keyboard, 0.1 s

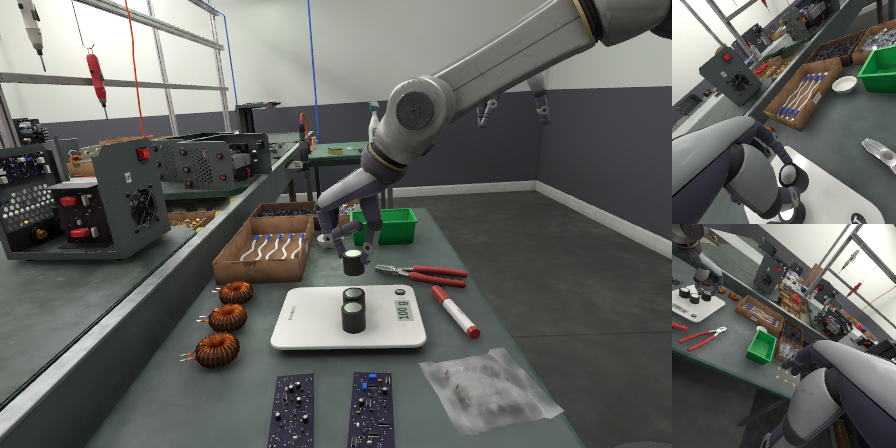R 390 74 864, 0 100 0, -97 0 25, 106, tips 16 -12 136, 28 115 137, 5 116 138, -18 116 134. L 10 240 557, 0 100 -1, 88 -1 -47, 8, tips 16 -28 137, 24 -73 138, 6 -32 79, -11 -28 71. Camera 339, -2 32 95, 100 6 0

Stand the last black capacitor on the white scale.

L> f3 s1 x8
